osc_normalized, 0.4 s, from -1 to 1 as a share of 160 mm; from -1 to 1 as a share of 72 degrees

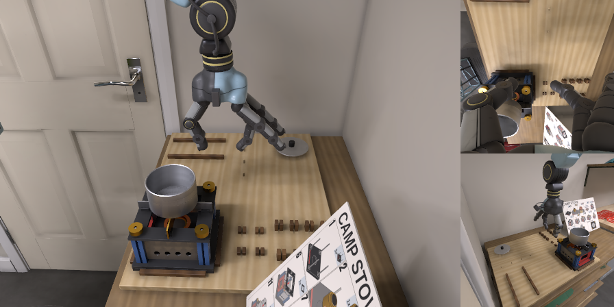R 672 170 201, 3 -2 -100, 98 -17 3, 64, tips 0 -51 176, 30 124 157, 0 37 178, -30 124 157. Base. Camera 646 -483 634, 5 81 -58, 100 -7 -2

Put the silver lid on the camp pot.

[0.387, 0.388, -0.194, 0.000, 0.000, 0.000, 0.52, 0.000, 0.087, 0.000, 0.000, 0.000, 0.000, 0.000, -0.035, 0.000, 0.000, 0.000, 0.000, 0.000, 0.000, 0.000]
